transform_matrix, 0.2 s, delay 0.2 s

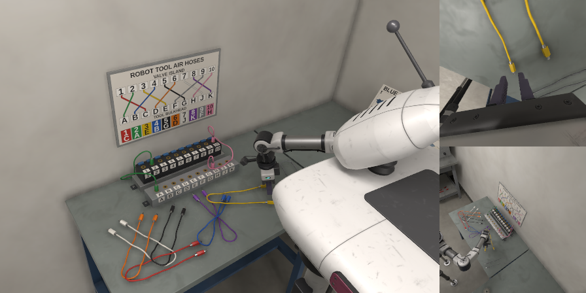R 637 -151 81, -11 -19 -98, 86 -50 0, 24. Base. Camera -142 542 1025, 69 -41 -60, -47 -88 6
matrix: 0.492 0.864 -0.107 0.637 0.843 -0.504 -0.191 -0.151 -0.219 0.003 -0.976 0.081; gripper: 0.024
base: 0.000 0.000 0.000

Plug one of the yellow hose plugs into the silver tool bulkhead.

matrix: 0.406 0.874 -0.267 0.635 0.726 -0.486 -0.486 -0.153 -0.555 0.003 -0.832 0.043
